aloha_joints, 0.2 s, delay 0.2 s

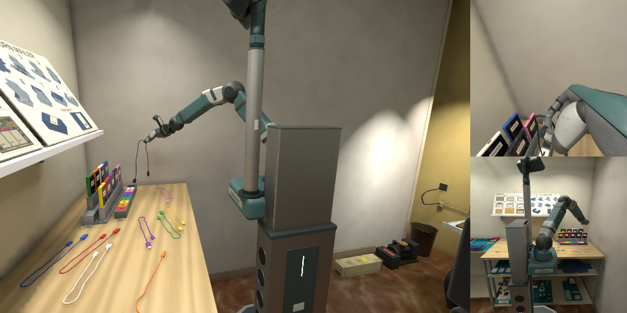R joints -46 34 87 -2 65, 552 565 306, 0 79 -62, 100 0 0, 0, tips 18 40 106, 19 50 107, 7 45 63. Torso joints 650. Base. Camera -778 461 501, 93 -30 -20, -30 -95 3
[-0.805, 0.597, 1.514, -0.028, 1.128, 0.00, 0.018, 0.040, 0.106, 0.019, 0.050, 0.107, 0.007, 0.045, 0.063, 0.650, 0.000, 0.000, 0.000]

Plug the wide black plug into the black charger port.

[-0.806, 0.597, 1.514, -0.027, 1.128, 0.00, 0.019, 0.050, 0.101, 0.021, 0.041, 0.102, 0.007, 0.044, 0.063, 0.650, 0.000, 0.000, 0.000]
